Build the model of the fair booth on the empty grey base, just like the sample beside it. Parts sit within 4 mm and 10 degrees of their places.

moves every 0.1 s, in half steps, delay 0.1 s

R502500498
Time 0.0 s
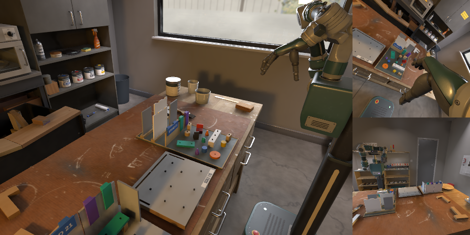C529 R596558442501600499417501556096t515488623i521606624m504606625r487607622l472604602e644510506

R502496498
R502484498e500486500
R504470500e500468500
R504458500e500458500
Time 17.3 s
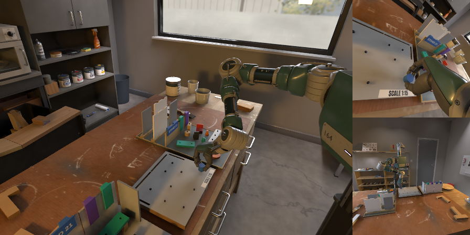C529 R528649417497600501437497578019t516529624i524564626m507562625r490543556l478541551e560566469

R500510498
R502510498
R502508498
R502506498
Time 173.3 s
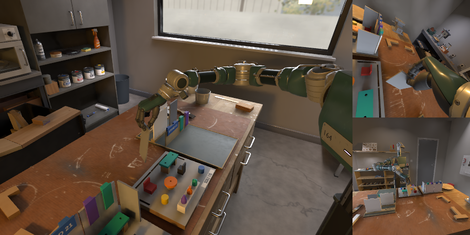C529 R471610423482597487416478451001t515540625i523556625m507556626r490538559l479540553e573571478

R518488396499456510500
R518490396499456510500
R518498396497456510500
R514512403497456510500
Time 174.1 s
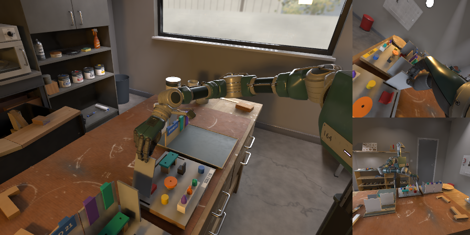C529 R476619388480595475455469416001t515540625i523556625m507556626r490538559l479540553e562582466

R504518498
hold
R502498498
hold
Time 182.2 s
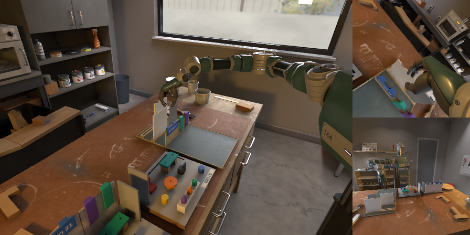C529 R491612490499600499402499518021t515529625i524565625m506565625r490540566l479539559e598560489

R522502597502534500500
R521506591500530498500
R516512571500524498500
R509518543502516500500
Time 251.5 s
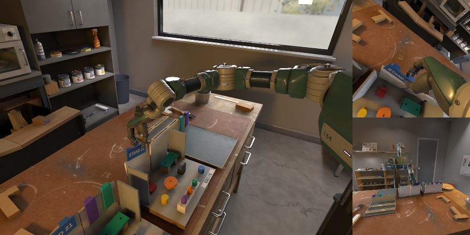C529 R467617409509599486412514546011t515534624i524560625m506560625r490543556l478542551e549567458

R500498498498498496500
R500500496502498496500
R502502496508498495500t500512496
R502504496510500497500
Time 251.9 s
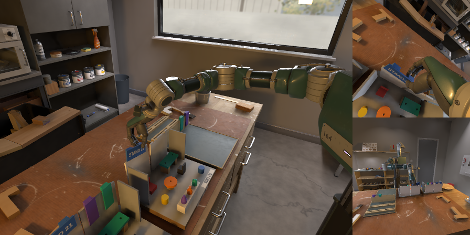C529 R467618408512598487412516545011t515534624i524560625m506560625r490543556l478542551e548567456

R502502498510500499500
R504502498
R504500498
hold
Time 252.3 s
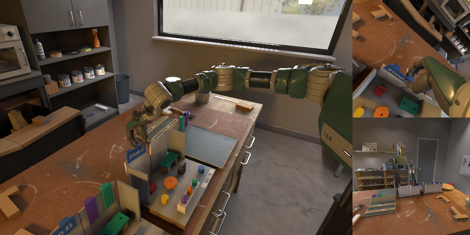C529 R467619408513599492412515546011t515534624i524560625m506560625r490543556l478542551e547567455

hold
hold
hold
R504500500500500502500
R506502502502500502500
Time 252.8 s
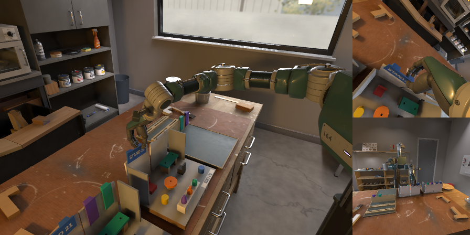C529 R467619409513599492412515546011t515534624i524560625m506560625r490543556l478542551e547567455

R506502504504500502500
R504502500508500499500
R502504496512500495500
R499504492518498495500
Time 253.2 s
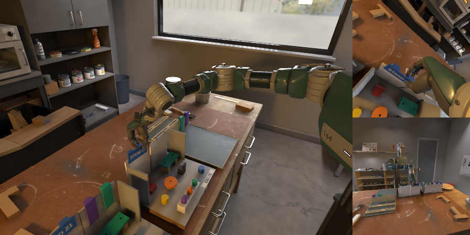C529 R468619409512599495412513546011t515534624i524560625m506560625r490543556l478542551e547567455

R499502490520498494500
R505502490518498497500
R509500491510500501500
R513498493504500506500
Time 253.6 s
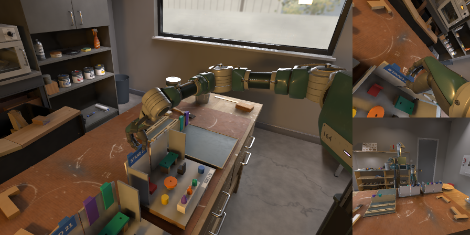C529 R468620408516598509412510547011t514534624i524560625m506560625r490543556l478542551e543566450

R515500493503500508500
R515500493505500508500
R513500493505500508500
R508500493
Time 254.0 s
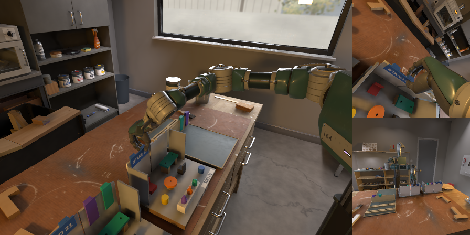C529 R470620407511599512412504547011t514534624i524560625m506560625r490543556l478542551e544567451

hold
hold
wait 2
Rt499496500i500503500m500503500
Rt499494500
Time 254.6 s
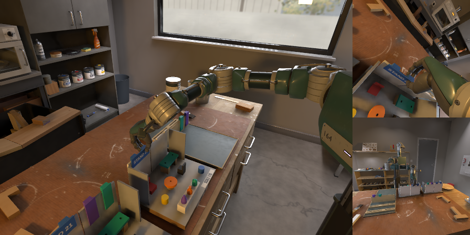C529 R471620407510599512412503547012t514533624i524560625m506560625r490543556l478542551e544567451

Rt499494500i499503500m501503500
Rt499497500i500503500m500503500
Rt500501500i499503500m499502500
Ri499502500m499500500
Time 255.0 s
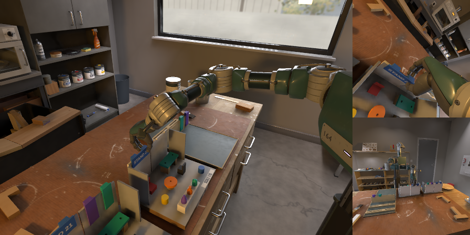C529 R471620407510599512412503547021t513529624i523564625m506564625r490543556l478542551e544567451

Rm499499501
Rt500501501i499500501m499499501
hold
Ri499499500
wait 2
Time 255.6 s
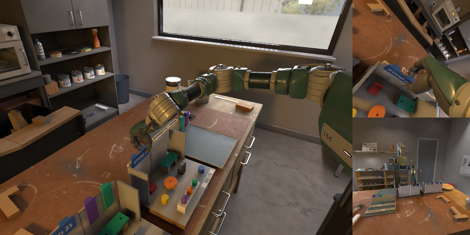C529 R471620407510599512412503547019t513530625i521564625m504563626r490543556l478542551e544567451

Rt502494500i502504500m502506500r500497510l501497508
Ri503505500
Rt501495500i502504500
hold
hold
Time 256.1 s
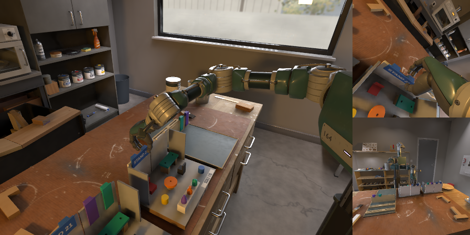C529 R471620407510599512412503547030t515525625i524569625m506569626r490540566l479539559e544567451

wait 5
R502488498
R502468498e496482498
R507452509e505474514
R516444531500500502500e519474533
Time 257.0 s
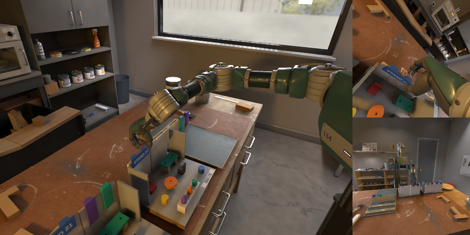C529 R471615408510599512412503547030t515525625i524569625m506569626r490540566l479539559e545564452

R529458560498500502500e534482551
R539484583496500502500
R544508597496500502500
R546516601496502502500
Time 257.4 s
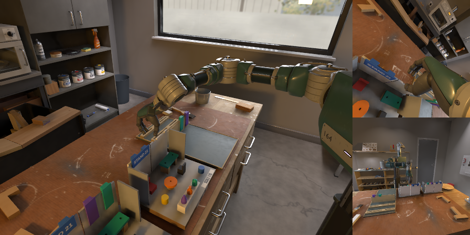C529 R478610424508599510412502547030t515525625i524569625m506569626r490540566l479539559e556562466

R546518599496502502500
R544518597496500502500e585496564
R544518597e585492556
R546516599498500502500e584490548
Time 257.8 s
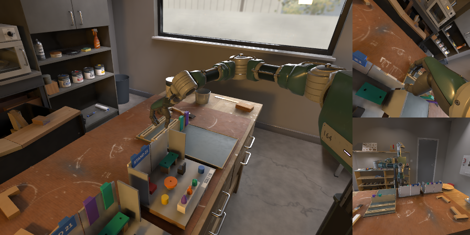C529 R486614443506600508412502547030t515525625i524569625m506569626r490540566l479539559e569562477

R546518599496500502500
R544518599496500502500
R544518599496502504500
R544516599496502504500
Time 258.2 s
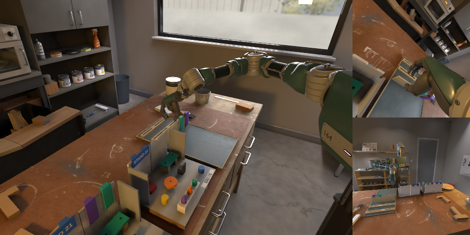C529 R496619468504600505412501548030t515525625i524569625m506569626r490540566l479539559e592559488

R546516599496500502500
R546516599496500502500
R544518599
R544518599498502504500
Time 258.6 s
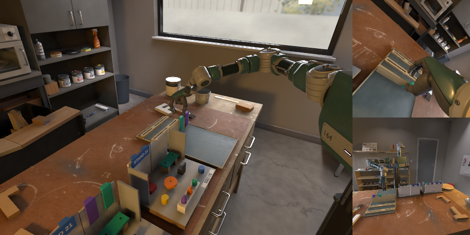C529 R506622490502600502412501548030t515525625i524569625m506569626r490540566l479539559e607556491

R544520597496502504500
R541522591496500502500
R534524572498500502500
R522526544
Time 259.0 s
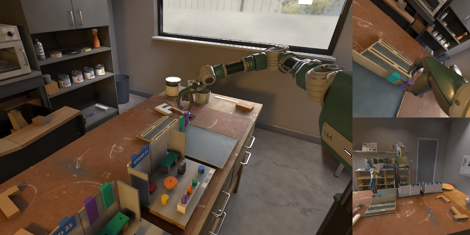C529 R513627507500600500412500548030t515525625i524569625m506569626r490540566l479539559e614554491

R512518519
R504508504
hold
hold
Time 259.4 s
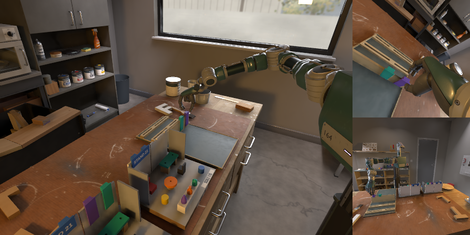C529 R515630512500600500412500548030t515525625i524569625m506569626r490540566l479539559e615554491

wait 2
R502510496
R504522496
R504528496
R502524498
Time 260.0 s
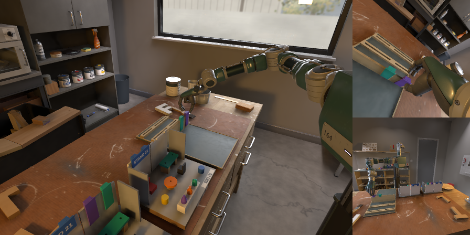C529 R515633512500600500413500548030t515525625i524569625m506569626r490540566l479539559e614554491

R502512498
hold
hold
Rt500505500i500498500m500497500
Rt500507500i500492500m500491500
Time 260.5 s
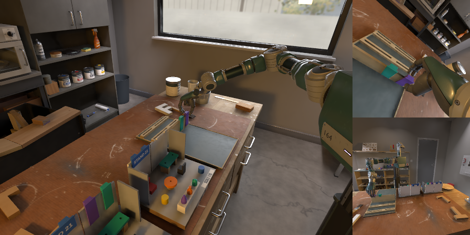C529 R515636512500600500413500548030t515525625i524569625m506569626r490540566l479539559e613555491

Ri500489500m500494500
Rt500505500i500495500m500494500
Ri500498500m500498500
Rt500504499i500499499m500497499
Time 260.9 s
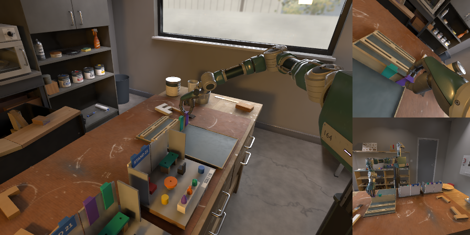C529 R515636512500600500413500548015t515532625i524561626m506561626r490540566l479539559e613555491

Rt501509497i499496499m500496498r500500498l500501498
Rt501513495i499494498m500493497r500500497l501500497
Rl501500497
Rt501512496i499492498m499492497r500500497l501501498
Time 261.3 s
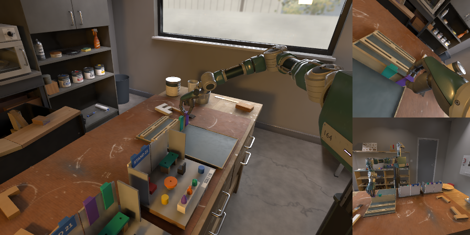C529 R515636512500600500413500548011t515535624i524561625m507560625r490540563l479539557e613555491

Rr500500497l501500498
Rl500500498
Rm500493497r500500497l500500498
R504496496
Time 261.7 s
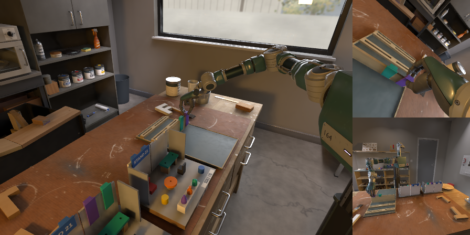C529 R515636512499600500412499548011t515534624i524560625m506560625r490540560l479539554e613555491

R504480494r500501497l500501498
R505462488498500502500
R509444461
R513434437496500500500r499501499l500501499
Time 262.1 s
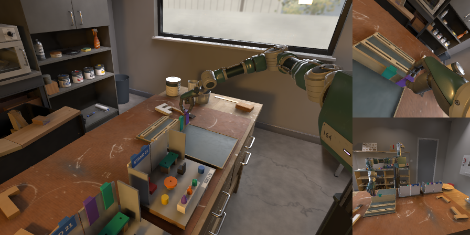C529 R515631510499600499413499548011t515534624i524560625m506560625r490541557l479540552e616553491

R514432419496498500500e530492502
R513436411496498500500e528498500
R515440407494500502500r500501499
R515440407494500502500
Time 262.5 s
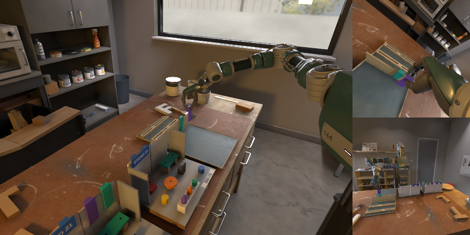C529 R518618495498600497412500548011t515534624i524560625m506560625r490542557l478541552e621552491

R517440406494500500500
R515440407494500500500
R511442407494500500500
R503444406494500500500
